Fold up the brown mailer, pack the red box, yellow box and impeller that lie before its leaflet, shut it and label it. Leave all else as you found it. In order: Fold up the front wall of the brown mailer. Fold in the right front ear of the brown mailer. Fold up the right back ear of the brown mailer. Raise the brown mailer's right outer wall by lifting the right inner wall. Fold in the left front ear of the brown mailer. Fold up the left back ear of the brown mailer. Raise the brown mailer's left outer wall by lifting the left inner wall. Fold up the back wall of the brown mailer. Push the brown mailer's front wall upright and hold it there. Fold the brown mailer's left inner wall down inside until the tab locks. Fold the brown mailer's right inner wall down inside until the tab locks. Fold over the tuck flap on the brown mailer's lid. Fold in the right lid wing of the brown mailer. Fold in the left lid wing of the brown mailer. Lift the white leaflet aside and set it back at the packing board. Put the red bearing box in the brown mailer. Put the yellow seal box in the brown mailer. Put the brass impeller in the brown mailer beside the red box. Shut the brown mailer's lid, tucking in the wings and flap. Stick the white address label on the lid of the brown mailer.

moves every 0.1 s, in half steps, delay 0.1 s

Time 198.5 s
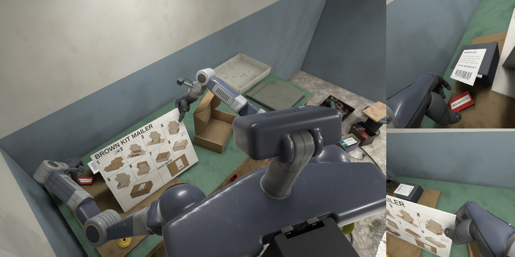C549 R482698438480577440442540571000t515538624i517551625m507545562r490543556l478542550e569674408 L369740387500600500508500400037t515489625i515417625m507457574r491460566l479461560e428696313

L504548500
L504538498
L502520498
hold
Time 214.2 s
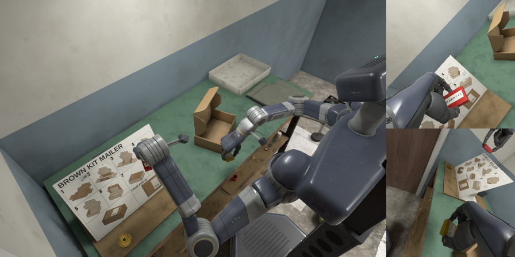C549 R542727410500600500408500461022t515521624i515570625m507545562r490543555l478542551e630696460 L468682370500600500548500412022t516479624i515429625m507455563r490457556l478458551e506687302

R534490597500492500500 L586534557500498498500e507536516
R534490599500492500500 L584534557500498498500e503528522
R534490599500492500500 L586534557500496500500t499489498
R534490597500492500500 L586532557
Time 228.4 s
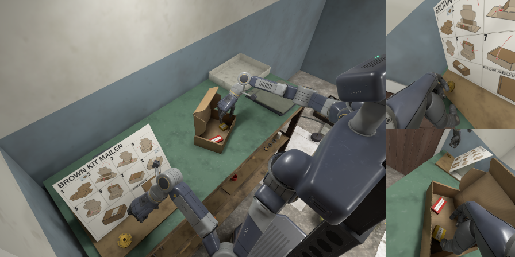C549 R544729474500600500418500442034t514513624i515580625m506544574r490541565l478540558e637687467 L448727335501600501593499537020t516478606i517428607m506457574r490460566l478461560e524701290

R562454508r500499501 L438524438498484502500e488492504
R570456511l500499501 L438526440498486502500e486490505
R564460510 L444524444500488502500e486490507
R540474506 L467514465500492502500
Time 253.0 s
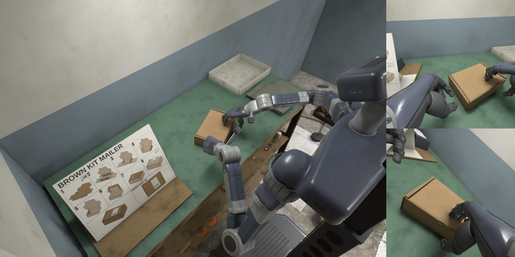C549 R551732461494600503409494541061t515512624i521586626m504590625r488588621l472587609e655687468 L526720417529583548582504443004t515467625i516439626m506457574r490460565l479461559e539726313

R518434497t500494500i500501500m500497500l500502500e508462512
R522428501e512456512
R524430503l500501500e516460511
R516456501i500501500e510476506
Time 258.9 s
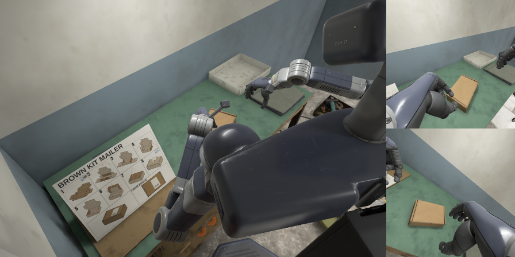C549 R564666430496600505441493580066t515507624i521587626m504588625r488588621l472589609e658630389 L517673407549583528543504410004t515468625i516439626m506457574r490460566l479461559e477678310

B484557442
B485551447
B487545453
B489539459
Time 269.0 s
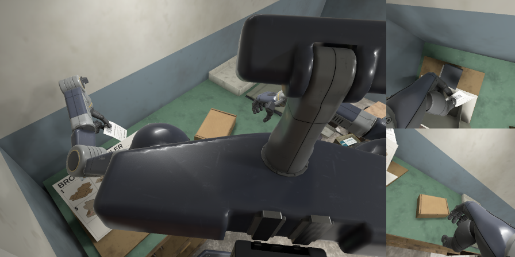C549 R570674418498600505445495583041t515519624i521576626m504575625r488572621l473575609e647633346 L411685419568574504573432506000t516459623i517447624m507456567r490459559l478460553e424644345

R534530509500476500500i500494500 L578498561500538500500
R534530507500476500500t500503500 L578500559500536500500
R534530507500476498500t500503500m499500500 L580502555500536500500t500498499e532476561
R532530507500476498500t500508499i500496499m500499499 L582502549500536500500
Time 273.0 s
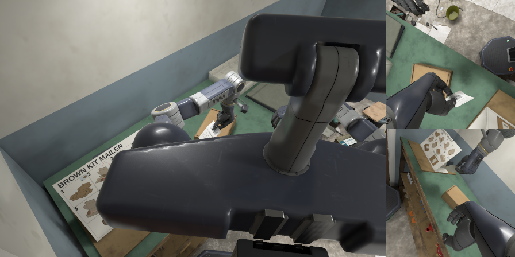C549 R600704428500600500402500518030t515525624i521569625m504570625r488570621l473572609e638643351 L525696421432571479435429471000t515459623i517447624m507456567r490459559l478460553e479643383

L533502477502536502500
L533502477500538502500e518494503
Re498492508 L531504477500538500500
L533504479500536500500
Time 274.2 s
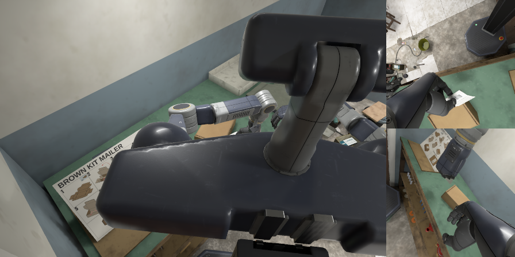C549 R601704428500600500402500518030t515525624i521569625m504570625r488570621l473572609e639642352 L548699411437569535435428525000t515459623i517447624m507456567r490459559l478460553e491643383

hold
hold
hold
hold
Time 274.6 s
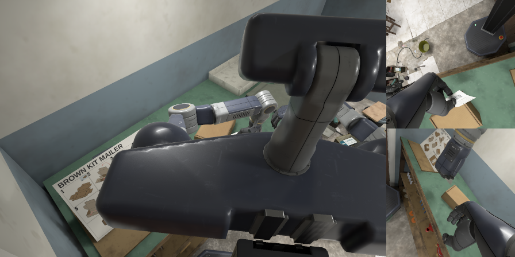C549 R600704428500600500402500518030t515525624i521569625m504570625r488570621l473572609e639642352 L548699411438570536434429525000t515459623i517447624m507456567r490459559l478460553e490643383

L496498498
R496496496 L494498498
L494500498
hold
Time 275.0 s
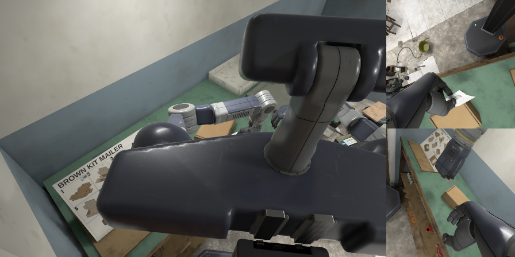C549 R600703428500600500402500518030t515525624i521569625m504570625r488570621l473572609e639642351 L548699411438570535434429525000t515459623i517447624m507456567r490459559l478460553e490643383

hold
hold
B500498502
B501494507
Lt499498500 B503489515
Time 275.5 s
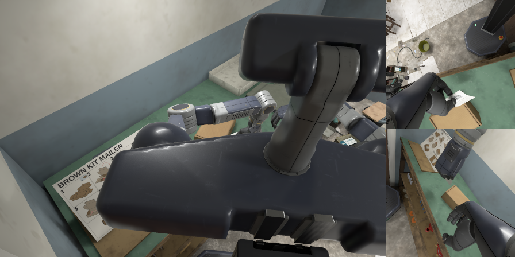C549 R600703428500600500402500518030t515525624i521569625m504570625r488570621l473572609e639642352 L547699411438570535434429525000t515459623i517447624m507456567r490459559l478460553e490643382

B504483523
B505477531
Lt500498499 B506471538
Li500502500 B508466545
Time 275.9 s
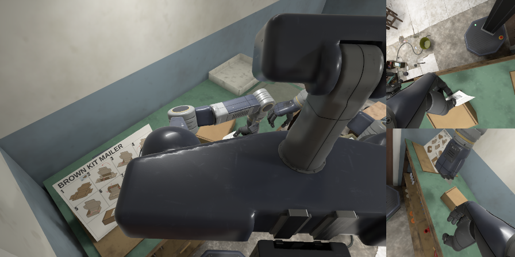C549 R597703435500600500400500509030t515525624i521569625m504570625r488570621l473572609e643642363 L546700414435570529432429519000t515459624i517447624m507456567r490459559l478460553e492643379

B509461552
B511457558
Lt501497499i501503499m500499499 B512454563
B513450568
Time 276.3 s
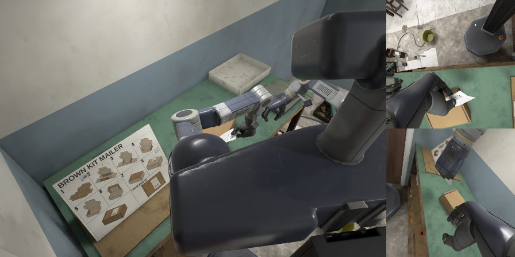C549 R590703447500600500400500491030t515525624i521569625m504570625r488570621l473572609e647642384 L543699417431570517430429506000t515459623i517447625m507456567r490459559l478460553e496643374

B514447572
B515444576
B516442578
B516441580
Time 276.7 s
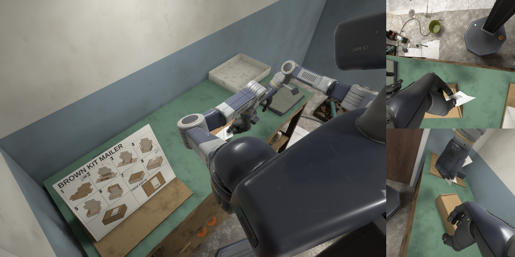C549 R577703460500600500405500469030t515525624i521569625m504570625r488570621l473572609e647642412 L539699421428570501430429490000t515459623i517447625m507455566r490459559l478460553e502643368

L498498498500500502500 B516440582
B516439583
B517439582
L500500498 B517441581
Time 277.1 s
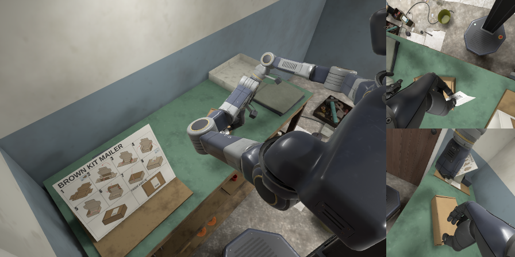C549 R560703472500600500416500446030t515525624i521569625m504570625r488570621l473572609e640642443 L533699424430569483436428473000t515459623i517447625m507455566r490459559l478460553e510643364

B516442579
B515444577
B514446573
B513449569
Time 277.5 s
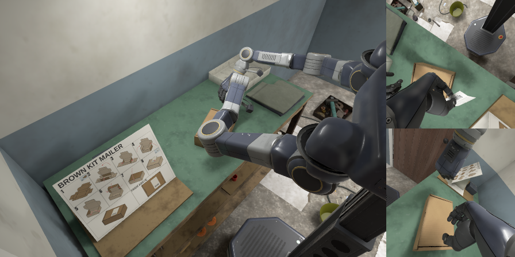C549 R541703478500600500431500428030t515525624i521569625m504570625r488570621l473572609e626642468 L526699425436569467444428459000t515459623i517447625m507455566r490459559l478460553e519643361

B512452564
B511456559
B510461554
B508466547
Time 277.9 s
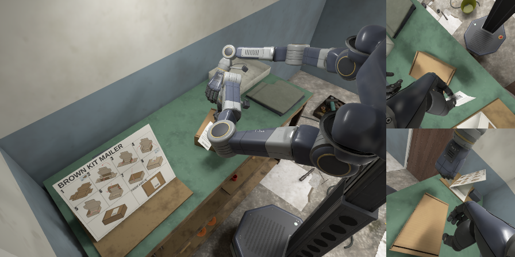C549 R527703480500600500445500416030t515525624i521569625m504570625r488570621l473572609e612642486 L522699425443569456452428450000t515459623i517447625m507455566r490459559l478460553e526643361

B507470540
B505475533
B504481526
B503487517
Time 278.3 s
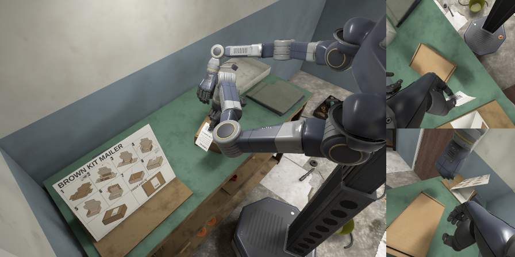C549 R518704479500600500454500411030t515525624i521569625m504570625r488570621l473572609e602642495 L519700425448569450458428445000t515459623i517447625m507455566r490459559l478460553e530643361

B502493509
hold
hold
hold
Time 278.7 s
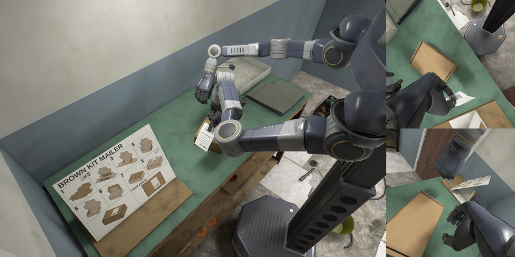C549 R517703479500600500456500410030t515525624i521569625m504570625r488570621l473572609e601642496 L518699424449569449458428444000t515459623i517447625m507455566r490459559l478460553e530643361

hold
hold
hold
hold
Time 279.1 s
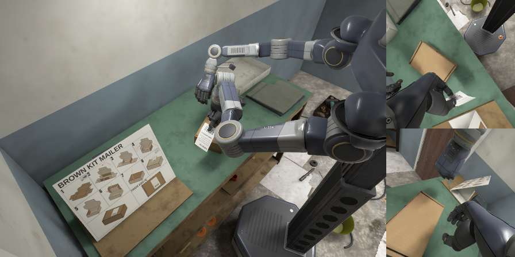C549 R517703479500600500456500410030t515525624i521569625m504570625r488570621l473572609e601642496 L518699424449569449459428444000t515459623i517447625m507455566r490459559l478460553e530643361

hold
hold
R500500496 L512502512502514500500
R500502496 L519506531502530502500t502497499i500502499
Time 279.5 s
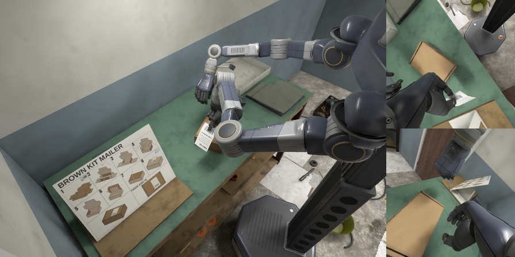C549 R516704479500600500456500410030t515525624i521569625m504570625r488570621l473572609e600642496 L519700426447570452456429445000t515459623i517447625m507455566r490459559l478460553e531643362

R500504498 L523508539502536502500
R498504498500498500500 L522508541504536500500
R498504496 L523508539504536500500
R498502494 L521508535504536502500
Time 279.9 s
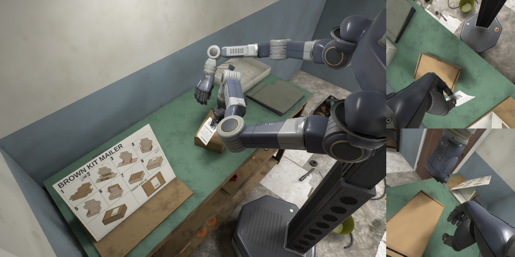C549 R516705479500600500457500410030t515525624i521569625m504570625r488570621l473572609e599642495 L523702436435570469444429458000t516459623i517447624m507455566r490459559l478460553e533643367

R498502496 L521508535504536502500
R498502496 L521508535502534500500
R498504496 L521508537502534500500
R498504496500498500500 L519508537504536502500e507492520
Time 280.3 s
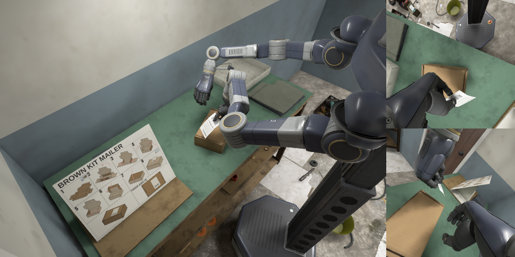C549 R515706479500600500456500410030t515525624i521569625m504570625r488570621l473572609e598642494 L527704445429570489435429473000t516459623i517447624m507455566r490459559l478460553e535643372

R500504496 L519508537504536502500
R498502496 L519506537504536500500
R498502496 L519508535504534500500
R498502496 L519508535504534502500
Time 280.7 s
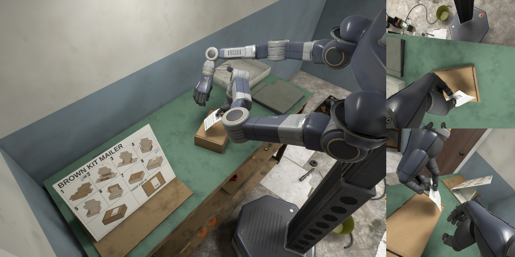C549 R514707479500600500457500410030t515525624i521569625m504570625r488570621l473572609e597643493 L531706455428569510430429489000t516459623i517447624m507455566r490459559l478460553e537642376

R500504496 L519508535504536502500
R500504496502498500500 L519508537502536500500
R498504496 L517508537502534500500
R498502496 L517506535504532502500
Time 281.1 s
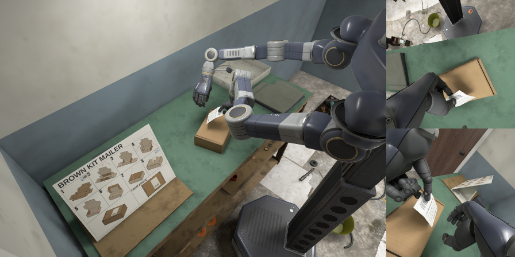C549 R514708479500600500458500409030t515525624i521569625m504570625r488570621l473572609e596643492 L535708464433568530431428507000t516459623i517447624m507455566r490459559l478460553e540642380

L511504518504522502500
hold
hold
hold
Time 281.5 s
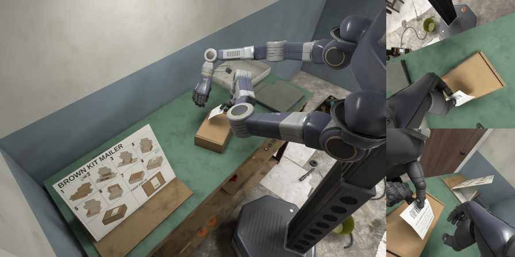C549 R513708478500600500458500409030t515525624i521569625m504570625r488570621l473572609e595643492 L536709467436567537432428513000t516459623i517447624m507455566r490459559l478460553e541643380

R502498498
R502500498 L500502498498500500500
R508512494 L498520496496502502500
R516524491 L496540496494506502500
R518528491 L498548494494508502500
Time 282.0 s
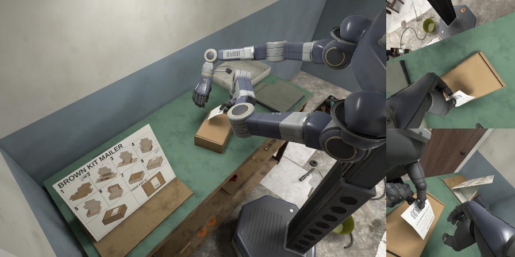C549 R514710478500600500458500409030t515525624i521569625m504570625r488570621l473572609e597645492 L536712467436567536433428515000t516459623i517447624m507455566r490459559l478460553e543644382

R518530491 L502544492494506502500
R518530489 L512540490498504502500
R518528489 L516534489e508510502
R518528489 L521532487
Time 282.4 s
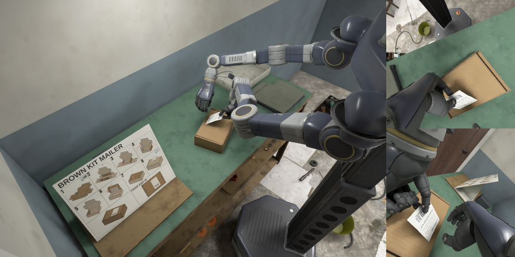C549 R518717477500600500458500409030t515525624i521569625m504570625r488570621l473572609e600649492 L537722466436568537434427520000t516459623i517447624m507455566r490459559l478460553e546647383

R518530491 L518528489
R518530491e506510498 L514526493500500500500
R518528491 L508524494
R518528491 L506522496
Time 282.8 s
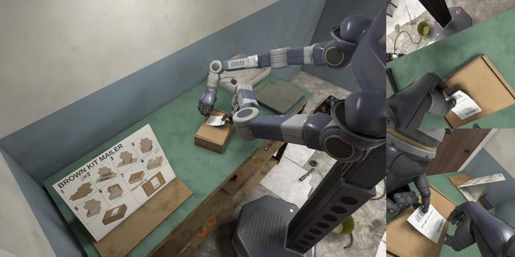C549 R522724475500600500458501409030t515525624i521569625m504570625r488570621l473572609e603652491 L540728464436568537434427520000t516459623i517447624m507455566r490459559l478460553e548650383

R518528489500498500500 L502520496
R516524489 L502512494
R514518491
R512516492 L500498496t501498500i500503499
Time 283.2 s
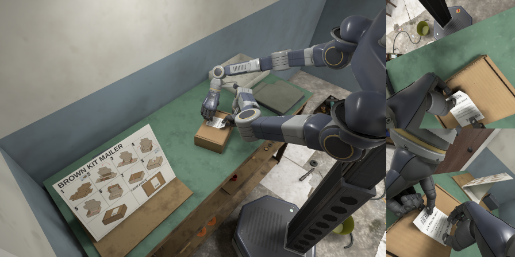C549 R525730473500600500459500409030t515525624i521569625m504570625r488570621l473572609e605655490 L540732464436568537434427520000t516459623i517447624m507455566r490459559l478460553e549651383

R514516493
R514516493
R512514492
R510512494
